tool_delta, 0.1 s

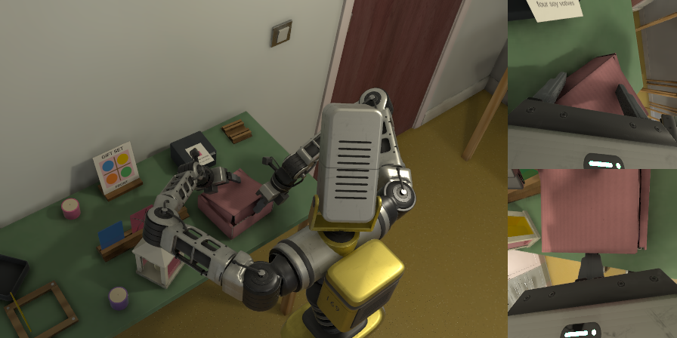R 122 1505 1103, -45 88 -11, 61 40 68, 0. L 13 1519 1208, 48 76 45, 86 -51 -6, 92. Base. Camera 1592, 6 76 64, 100 -7 0

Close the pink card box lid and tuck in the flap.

R502501500499500500501 L495499501500498502499 B500500500
